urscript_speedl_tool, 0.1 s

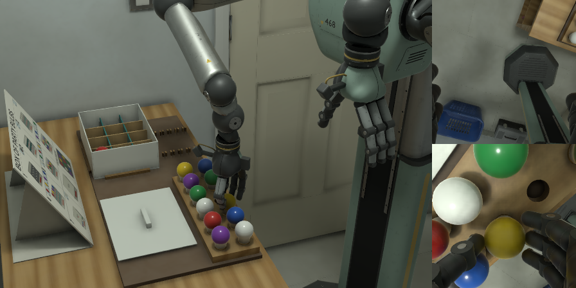R 32 932 1308, 0 100 -1, 40 0 92, 41, tips 0 -29 145, 23 26 146, 0 29 147, -23 26 146. L 249 567 988, 0 100 0, -55 0 84, 126, tips 0 76 145, 23 -74 147, 0 -74 147, -23 -74 147. Base. Camera 1014, 0 51 86, 100 0 0

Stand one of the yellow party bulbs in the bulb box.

speedl(in_tool([-0.003, -0.003, -0.014, 0.00, 0.00, 0.00]), a=5) # right
rq_move(203) # right
set_thumb([0.000, 0.000, 0.000]) # right
set_index([0.000, -0.012, 0.000]) # right
set_middle([0.000, 0.000, 0.000]) # right
set_ring([0.000, -0.022, 0.000]) # right
speedl(in_tool([0.000, 0.000, 0.000, 0.00, 0.00, 0.00]), a=5) # left
rq_move(0) # left
set_thumb([0.000, 0.000, 0.000]) # left
set_index([0.000, 0.000, 0.000]) # left
set_middle([0.000, 0.000, 0.000]) # left
set_ring([0.000, 0.000, 0.000]) # left
set_base([0.000, 0.000, 0.00])
